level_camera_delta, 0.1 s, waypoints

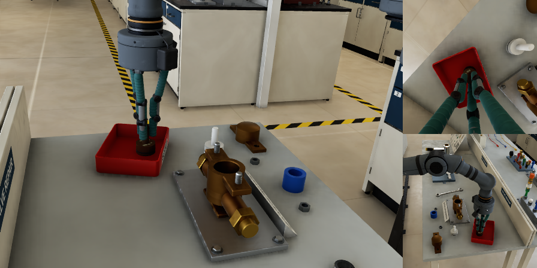R -94 344 743, 0 100 1, 96 0 30, 13. Camera 396, 2 42 91, 100 -6 0

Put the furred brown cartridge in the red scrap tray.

R500500500500500500515
